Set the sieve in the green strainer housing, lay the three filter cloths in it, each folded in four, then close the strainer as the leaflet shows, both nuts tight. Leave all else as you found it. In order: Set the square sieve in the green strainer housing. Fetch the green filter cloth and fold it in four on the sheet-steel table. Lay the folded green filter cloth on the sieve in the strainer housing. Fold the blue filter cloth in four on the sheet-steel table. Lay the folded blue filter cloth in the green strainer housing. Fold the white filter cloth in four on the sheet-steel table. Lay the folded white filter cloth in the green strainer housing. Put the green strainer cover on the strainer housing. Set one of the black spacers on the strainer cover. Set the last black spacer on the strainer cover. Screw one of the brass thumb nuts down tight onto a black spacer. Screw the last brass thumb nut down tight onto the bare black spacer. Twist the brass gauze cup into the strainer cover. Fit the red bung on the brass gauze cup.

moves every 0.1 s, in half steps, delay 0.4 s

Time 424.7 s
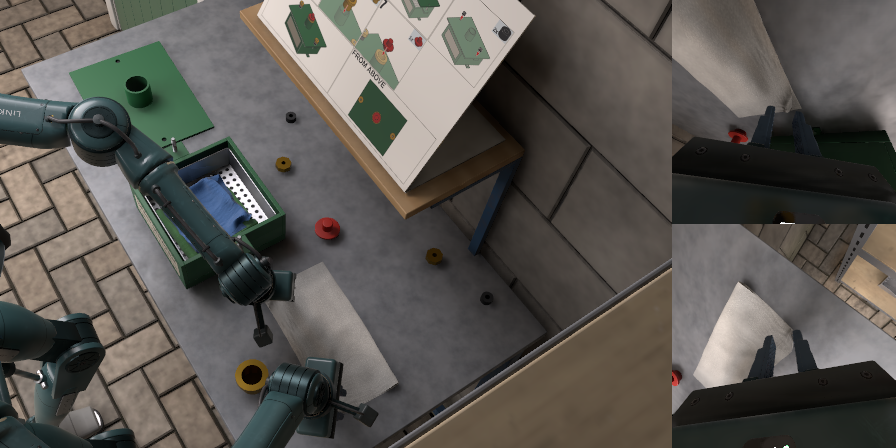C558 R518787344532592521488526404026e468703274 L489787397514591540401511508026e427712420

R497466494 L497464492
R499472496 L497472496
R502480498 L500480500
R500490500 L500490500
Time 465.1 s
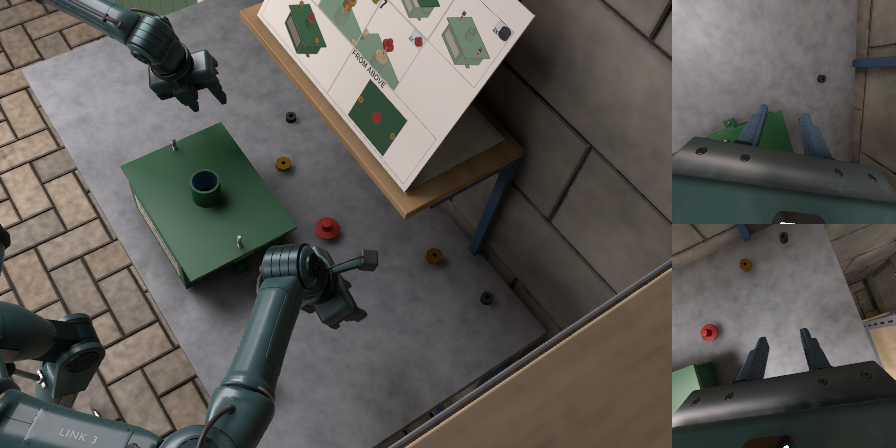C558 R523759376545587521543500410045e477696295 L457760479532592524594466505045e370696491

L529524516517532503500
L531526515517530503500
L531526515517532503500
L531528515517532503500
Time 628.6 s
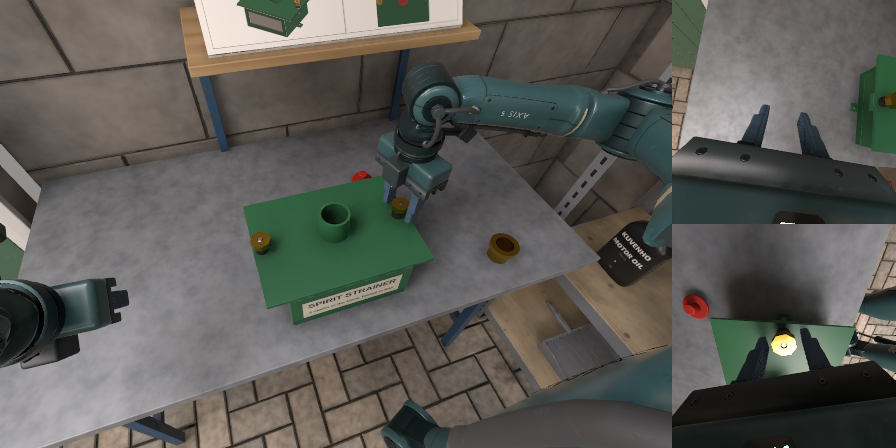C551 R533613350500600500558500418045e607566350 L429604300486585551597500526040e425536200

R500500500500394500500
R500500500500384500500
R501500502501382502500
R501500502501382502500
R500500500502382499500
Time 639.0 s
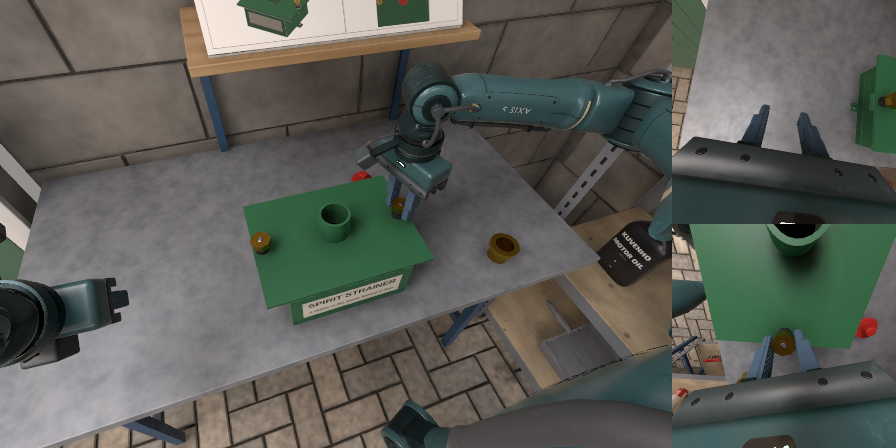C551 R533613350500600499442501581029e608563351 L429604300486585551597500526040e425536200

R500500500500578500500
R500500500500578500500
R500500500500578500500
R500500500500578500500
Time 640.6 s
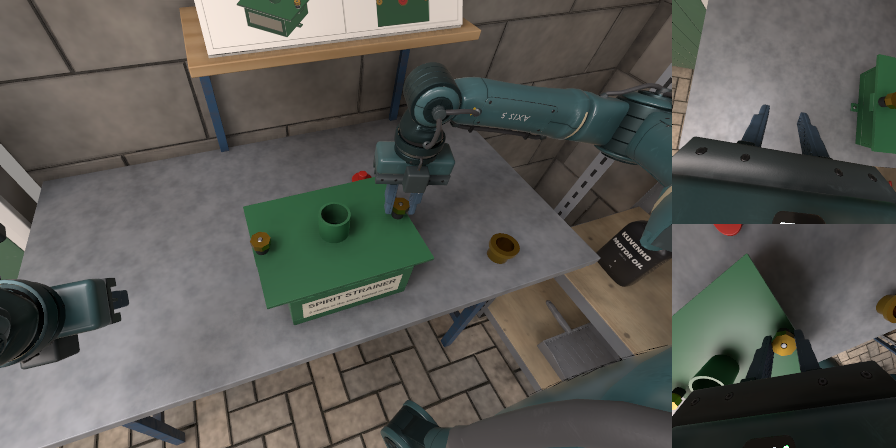C551 R533613350500600500600500492029e608568349 L429604300486585551597500526040e425536200

R500500500500560500500
R500500500500528500500
hold
hold
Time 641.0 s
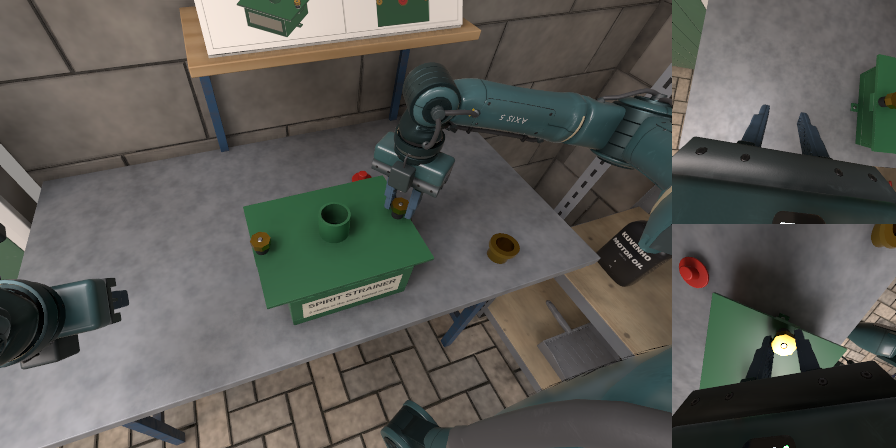C551 R533613350500600501578500438029e607569349 L428604300486585551597500526040e425536200

R500500500500500500516
hold
hold
hold
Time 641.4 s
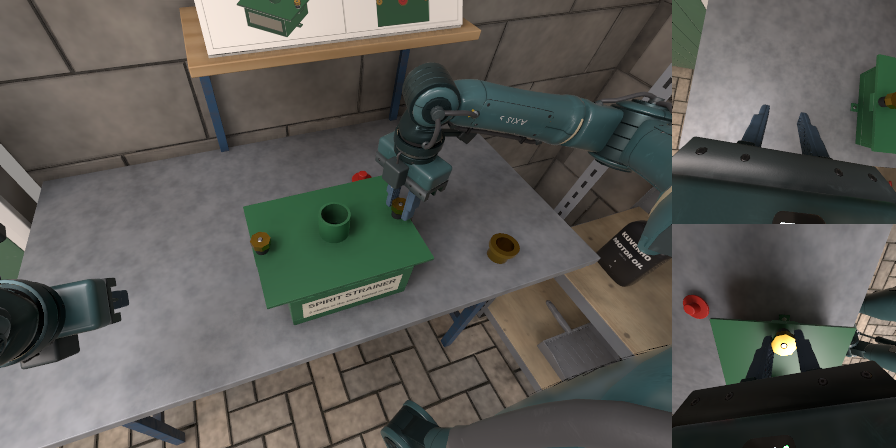C551 R533613350500600501558500418029e607570348 L429604300486585551597500526040e425536200

hold
hold
R500500500500474500500
R500500500500426500500
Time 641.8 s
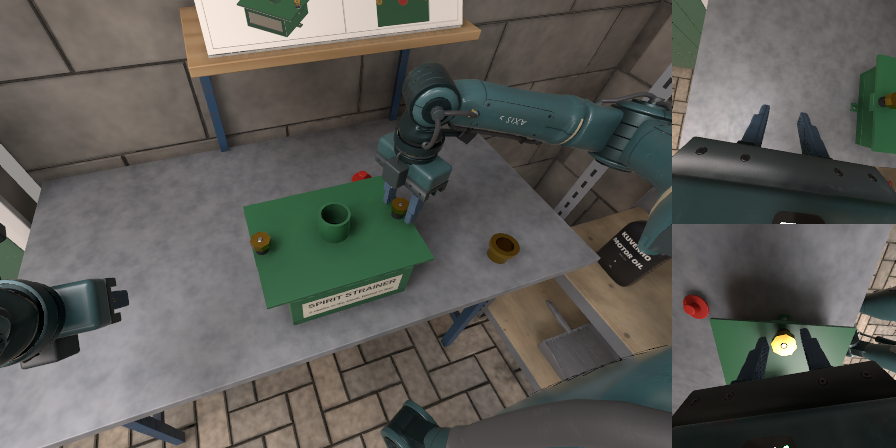C551 R533613350500600501558500418045e607570348 L429604300486585551597500526040e425536200

R500500500500392500500
R500500500501384502500
R500500500501384502500
R500500500502382499500
R498500501502382499500
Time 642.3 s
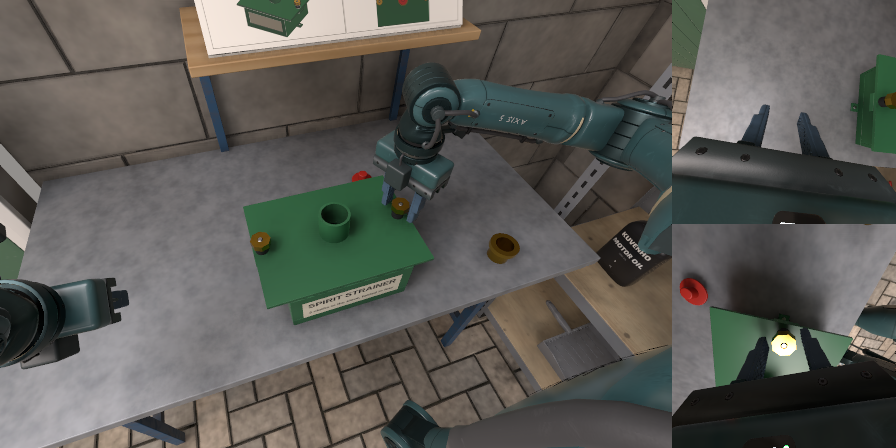C551 R533613350500600501577500436045e607569349 L429604300486585551597500526040e425536200

R498500501501384502500
R502500499500384500500
R501500497500382500500
R500500500500382500500
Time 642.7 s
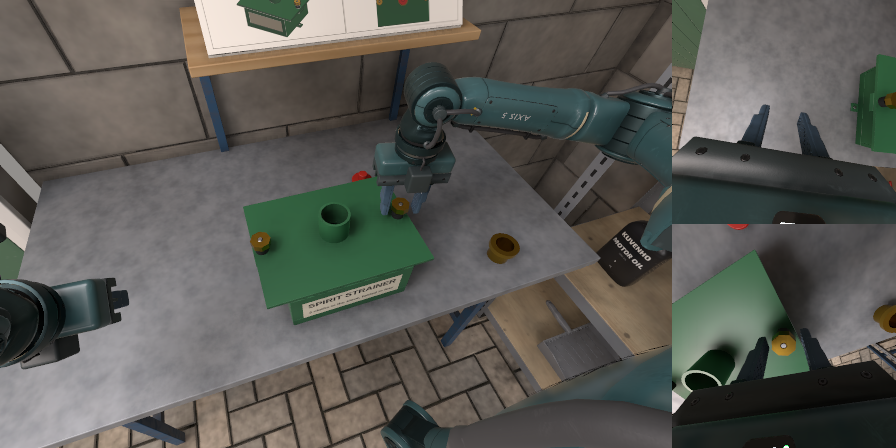C551 R533613350500600500598500520045e608567349 L429603300486585551597500526040e425536200

R500500500500382500500
R500500500501384502500
R500500500501384502500
R500500500500410500500
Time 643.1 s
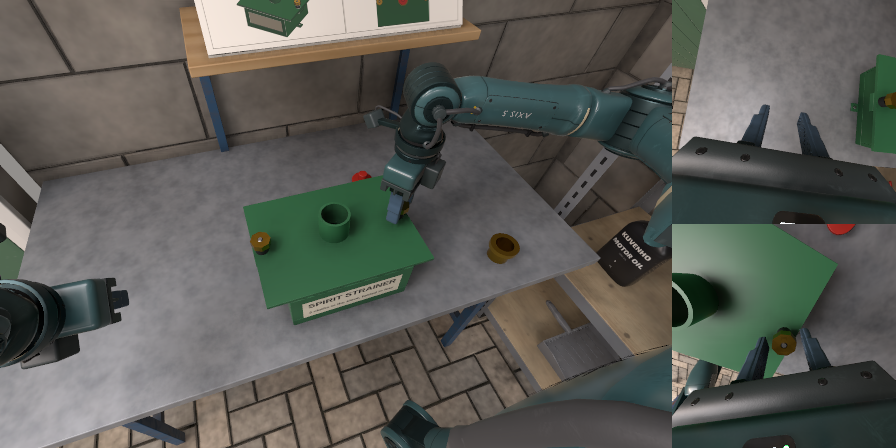C551 R533613350499600500545501589045e608565350 L429604300486585551597500526040e425536200

R500500500500456500500
R500500500
hold
hold
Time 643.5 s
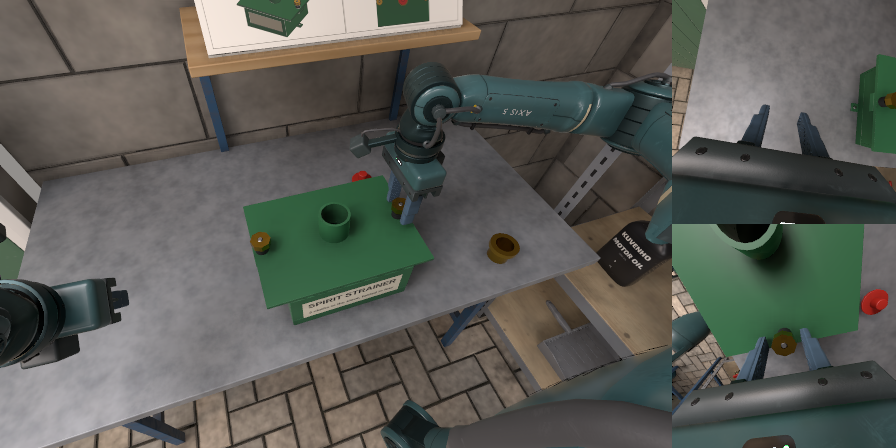C551 R533613350500600499459501591045e608564350 L429604300486585551597500526040e425536200

hold
R500500500500500500495
hold
R500500500500500500495
hold
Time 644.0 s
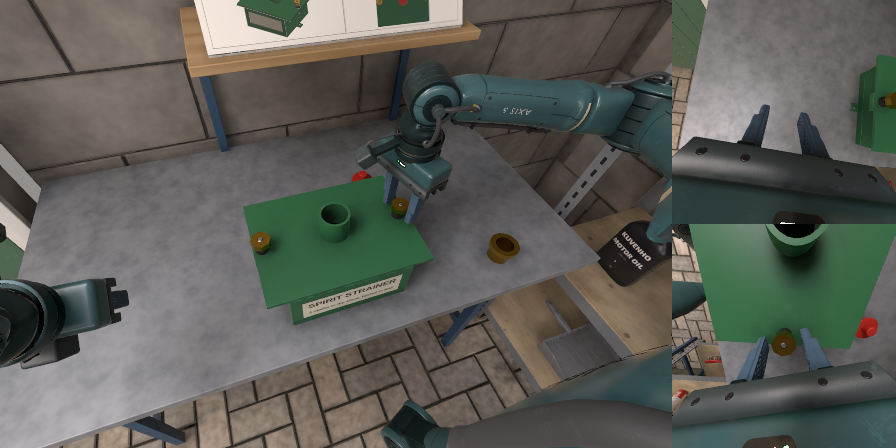C551 R533613350500600499442501582045e608564350 L429604300486585551597500526040e425536200

R500500500500500500495
hold
R500500500500500500495
hold
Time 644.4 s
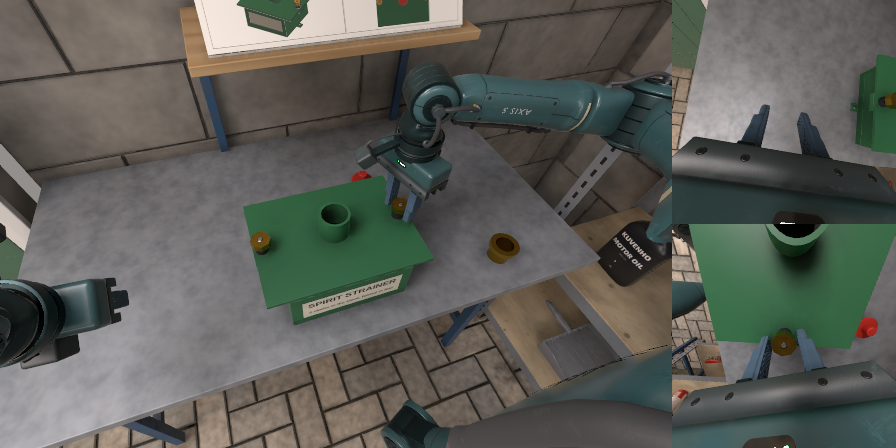C551 R533613350500600499442501581035e608564350 L429604300486585551597500526040e425536200

hold
hold
R500500500500500500495
hold
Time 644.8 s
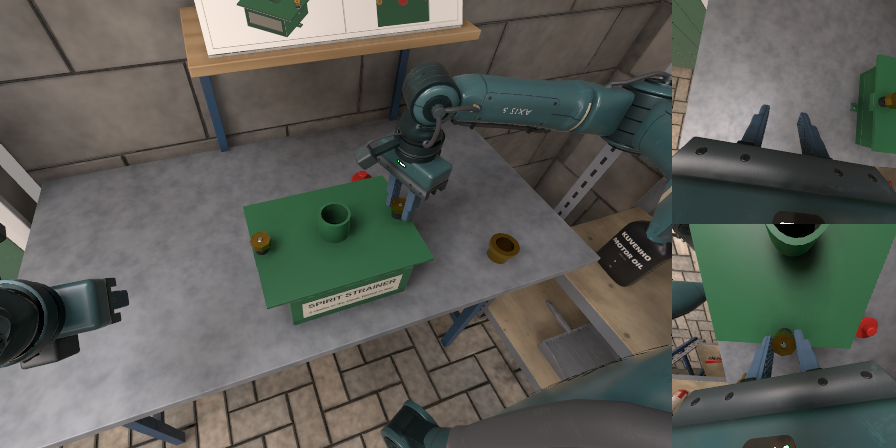C551 R533613350500600499442501581029e608564350 L429604300486585551597500526040e425536200

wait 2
R500500500500518500500
R500500500500550500500
R500500500500572500500
R500500500499578498500
R500500500499578498500
R500500500500578500500
R500500500498578501500
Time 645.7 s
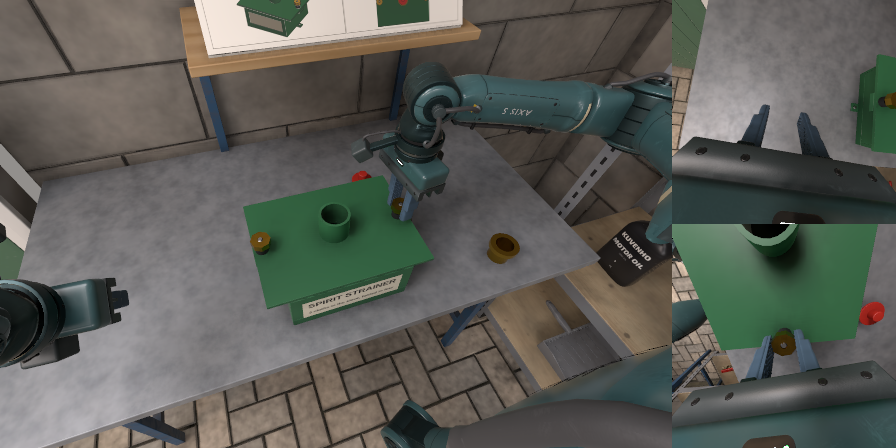C551 R533613350499600499464501593029e608564350 L429604300486585551597500526040e425536200

R500500500498578501500
R500500500500578500500
R500500500500578500500
R500500500498578501500
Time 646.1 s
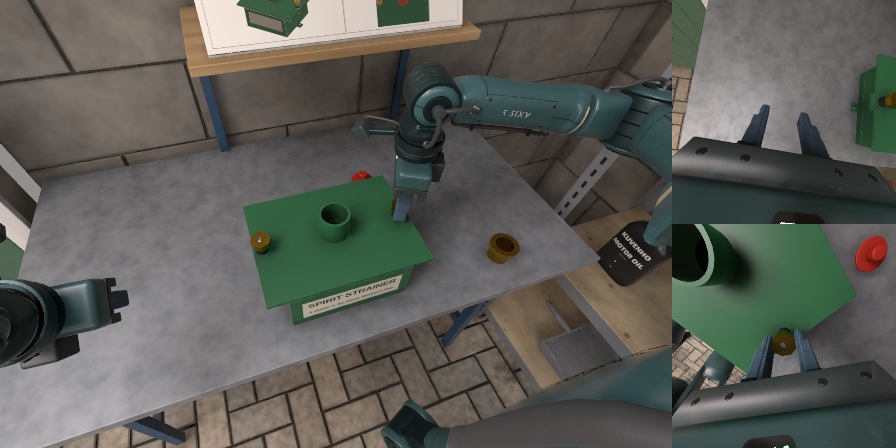C551 R533613350499600500523501597029e608565350 L428604300486585551597500526040e425536200

R500500500498576501500
R500500500498578501500
R500500500498578501500
R500500500500578500500
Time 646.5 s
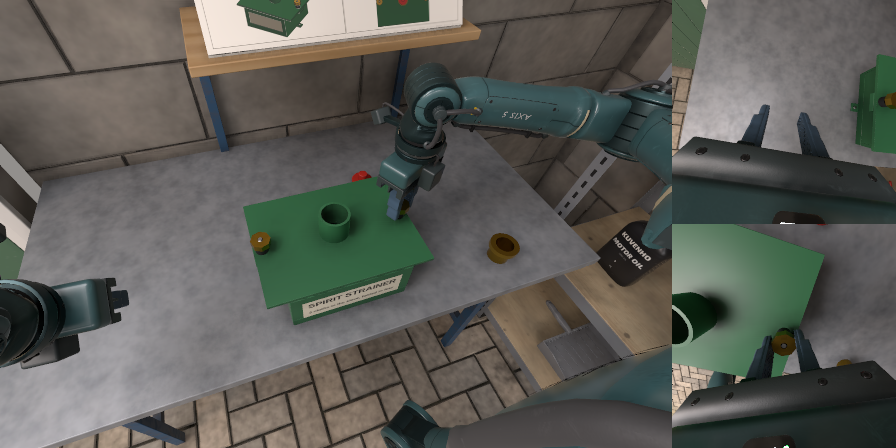C551 R533613350499600500569500573029e608566349 L429604300486585551597500526040e425536200

R500500500499578498500
R500500500497578499500
R500500500500578500500
R500500500500578500500
